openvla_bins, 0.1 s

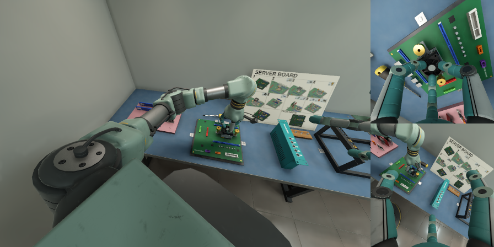R 369 -2 274, -6 -20 98, 99 8 7, 142, tips 0 -82 147, 71 41 147, -71 41 147. L 226 24 647, 1 68 73, -21 72 -67, 28, tips 0 22 146, 20 -11 146, -19 -11 146. Base. Head 38 48. Camera 576, 0 -67 -74

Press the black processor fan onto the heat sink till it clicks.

128 128 128 128 128 128 255 128 128 128 128 128 128 128 128 128 129 126 126 128 128 128 84 128 129 129 129 128 128 127 128 128 128 128 128 128 128
